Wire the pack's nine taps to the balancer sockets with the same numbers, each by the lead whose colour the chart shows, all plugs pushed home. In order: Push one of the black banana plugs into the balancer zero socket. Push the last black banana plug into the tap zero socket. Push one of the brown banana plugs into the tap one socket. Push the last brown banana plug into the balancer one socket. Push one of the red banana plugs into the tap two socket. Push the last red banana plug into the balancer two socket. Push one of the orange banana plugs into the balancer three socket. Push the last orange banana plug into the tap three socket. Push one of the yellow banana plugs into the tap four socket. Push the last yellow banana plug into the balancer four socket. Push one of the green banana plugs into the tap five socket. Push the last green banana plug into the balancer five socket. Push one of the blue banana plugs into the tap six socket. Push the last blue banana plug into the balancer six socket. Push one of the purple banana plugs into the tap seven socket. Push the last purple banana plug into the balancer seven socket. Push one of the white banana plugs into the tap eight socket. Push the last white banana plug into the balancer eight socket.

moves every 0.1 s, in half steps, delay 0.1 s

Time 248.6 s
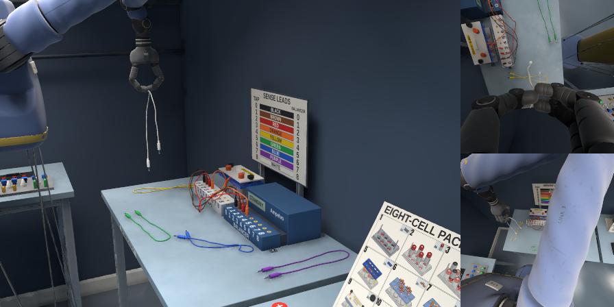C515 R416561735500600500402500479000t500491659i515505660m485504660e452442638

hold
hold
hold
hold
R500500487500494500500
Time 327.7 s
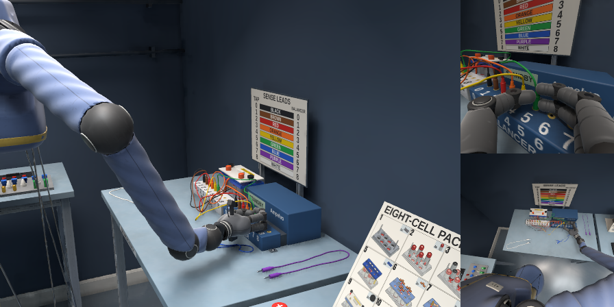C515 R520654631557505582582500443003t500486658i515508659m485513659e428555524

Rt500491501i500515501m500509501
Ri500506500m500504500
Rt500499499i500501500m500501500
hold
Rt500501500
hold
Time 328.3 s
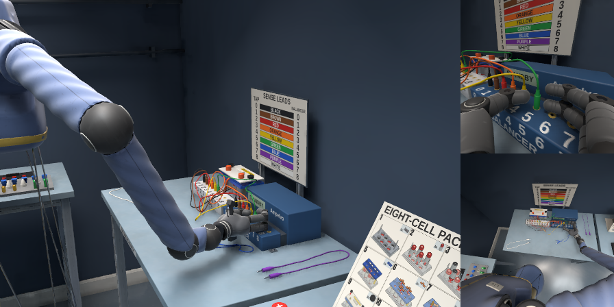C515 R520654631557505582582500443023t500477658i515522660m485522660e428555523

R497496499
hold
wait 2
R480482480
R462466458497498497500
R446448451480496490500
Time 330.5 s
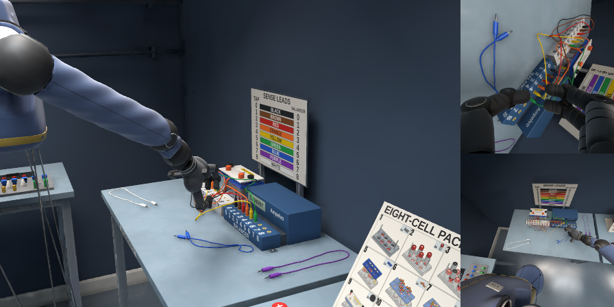C515 R482632620533573559506436576023t500477659i515522660m485522660e398516492

R465494508454430467500
R465496508457428469500
R465498508458424472500
R465500508461422474500
R465504508464422477500
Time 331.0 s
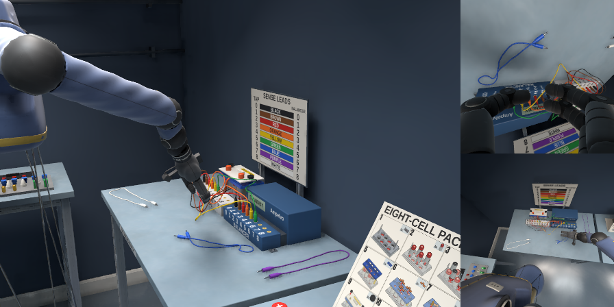C515 R473632621522586545440475576023t500477659i515522660m485522660e405516496

R464506511467420478500e544502527
R464508511469418479500e544498529
R465510510473418478500
R465516510476418481500
R464518511479416482500
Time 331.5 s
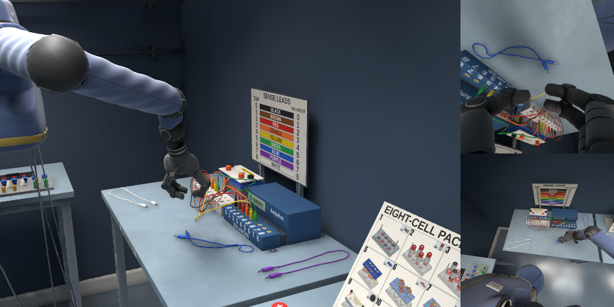C515 R465634623513593534403504525023t500477659i515522660m485522660e412517501

R463524509482416481500
R463532509486416478500
R465540508490418478500e514506510
R467546508492420477500
R472550506494424479500
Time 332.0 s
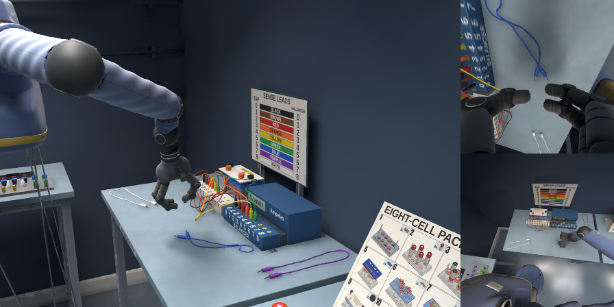C515 R456643625508596527416521450023t500477659i515522660m485522660e419519506

R476554504495430480500
R486556503496444484500
R492556503498460488500
R494538502500478494500
R494514500
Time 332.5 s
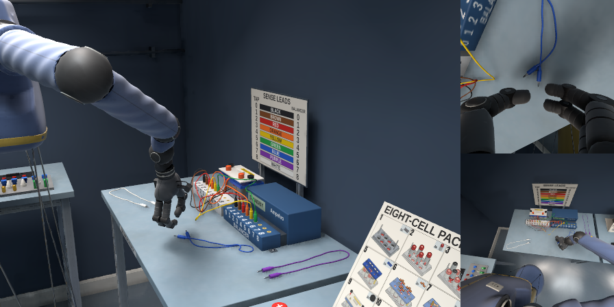C515 R452658626507596527459527413023t500477659i515522660m485522660e423524509

hold
hold
R499504509487506505500
R501514515476510511500e572508570
R503520520472510512500
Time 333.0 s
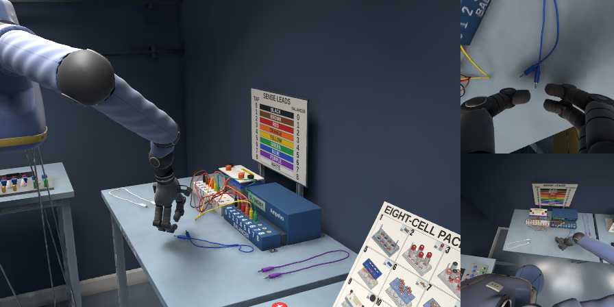C515 R451660626507597524461525411023t500477659i515522660m485522660e425525512

R502522516472510512500
R498524511476508509500
R498524507481506507500
R497526503489504504500
R497524503494502502500
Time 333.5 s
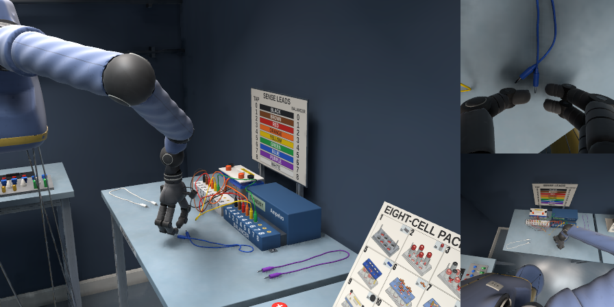C515 R452667628498600504453503412023t500477659i515522660m485522660e442529531

R496522501
R499518503
R499512503
R498506501
hold
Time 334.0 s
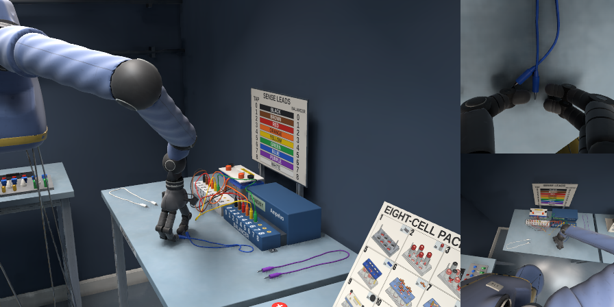C515 R452673629497600502452500412023t500477659i515522660m485522660e445532535

hold
hold
hold
R506498498
R513498493498500501500
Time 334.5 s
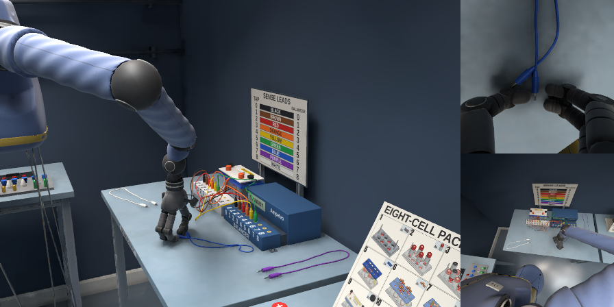C515 R452673629497600502452500412023t500477659i515522660m485522660e444532535

R516498490
R516498490
R516498490
R516496490
R516496492
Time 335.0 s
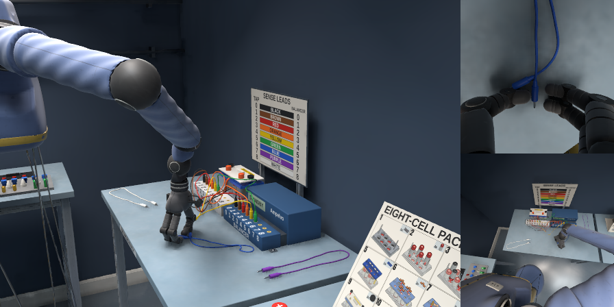C515 R456674626497600501452500412023t500477659i515522660m485522660e444531534

R514498493
R507498495
R501498497
hold
hold
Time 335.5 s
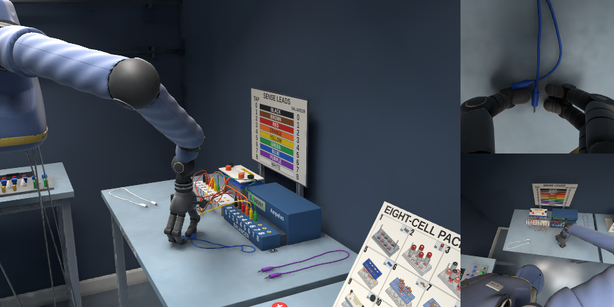C515 R460674624497600501452500412023t500477659i515522660m485522660e443531533

hold
R496494501t500504500i500496500m500496500
R496490501m500495500
Rt500504500i500496500m500495500
Rt500503500i500496500m500495500
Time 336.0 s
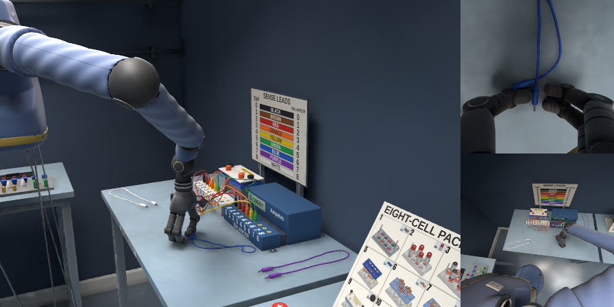C515 R460673624497600501452500412016t500480659i515519660m485519660e443531533

Rt500503500i500496500m500495500
Rt500503500i500496500m500495500
Rt500504500i500496500m500495500
Rt500504500i500496501m500495500
Rt500501500i500496501m500498500
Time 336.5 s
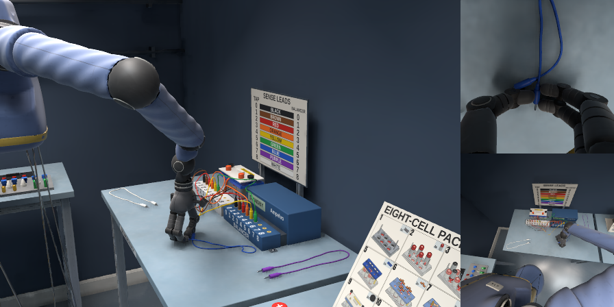C515 R460673624497600501452499412005t500485659i515513660m485512661e443531533

Ri500500499m500499499
Rt500505496i500496497m500495497
Rt500511493i500493495m500491495
Rt500514491i500489494m500488493
hold
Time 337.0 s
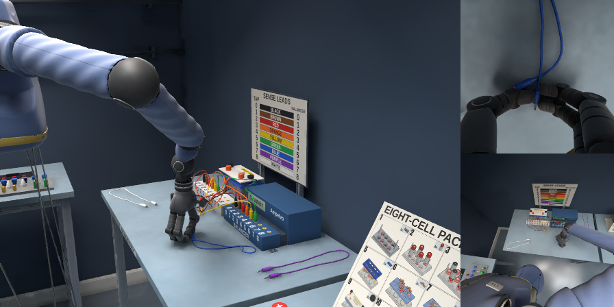C515 R460673624497600501452499412005t500485659i515512660m485512661e443531533

Rt500514491i500489494m500487493
hold
R491496505
R484496508
R481498511
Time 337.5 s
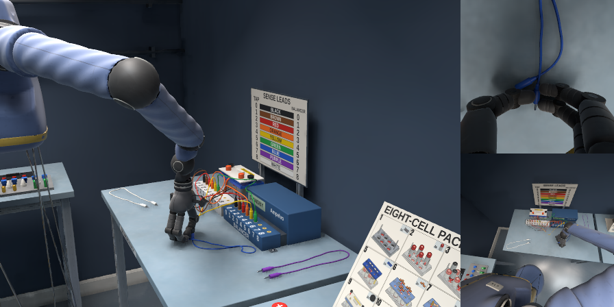C515 R459673625497600501452500412004t500485659i515512660m485512661e443531533

R484498510t500510494i500492496m500491495e504500505
R489498506t500503499i500498499m500497499e503496501
Rt500499500i500501500m500501500
Rt500497500i500503500m500503500
Rt500496500i500504500m500504500
